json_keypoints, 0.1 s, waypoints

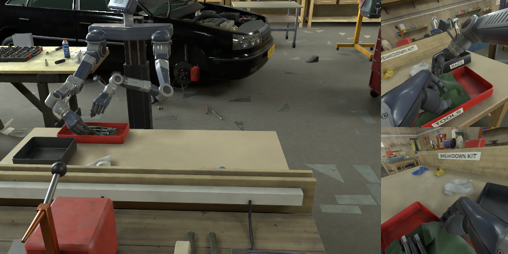R 680 -120 902, -25 62 -74, 92 38 1, 0, tips 14 41 125, 19 54 126, 4 51 125, -13 47 122, -28 49 110. L 540 -131 923, 16 -42 -89, -97 8 -21, 6, tips 15 -32 124, 16 -62 125, 7 -44 74, -10 -40 66, -21 -40 59. Base. Camera 2424 521 1744, -90 -5 -43, -5 100 -1
{"right": {"points": [710.2, -195.0, 991.0, 670.7, -124.1, 902.0, 689.2, -116.5, 902.1], "thumb": [14.3, 41.0, 125.0], "index": [18.7, 53.8, 126.5], "middle": [3.8, 50.6, 125.3], "ring": [-12.7, 47.3, 121.8], "little": [-27.9, 48.8, 109.6]}, "left": {"points": [520.7, -80.7, 1030.7, 527.0, -130.0, 920.7, 552.3, -132.1, 926.2], "thumb": [15.1, -31.9, 124.5], "index": [15.7, -61.9, 125.1], "middle": [6.6, -44.0, 74.3], "ring": [-9.6, -40.4, 66.2], "little": [-21.0, -39.5, 59.0]}, "base": [0.0, 0.0, 0.000]}

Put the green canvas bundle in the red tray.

{"right": {"points": [710.2, -194.1, 991.8, 670.7, -124.0, 902.2, 689.2, -116.5, 902.1], "thumb": [17.3, 67.3, 113.5], "index": [19.3, 35.8, 119.4], "middle": [4.4, 44.6, 122.5], "ring": [-12.7, 47.9, 121.8], "little": [-27.8, 48.7, 109.6]}, "left": {"points": [520.7, -80.7, 1030.7, 526.9, -130.0, 920.7, 552.3, -132.2, 926.2], "thumb": [15.1, -32.0, 124.4], "index": [15.1, -62.4, 125.1], "middle": [6.6, -44.0, 74.4], "ring": [-9.6, -40.4, 65.6], "little": [-21.6, -39.7, 58.7]}, "base": [-0.3, -0.7, 0.000]}
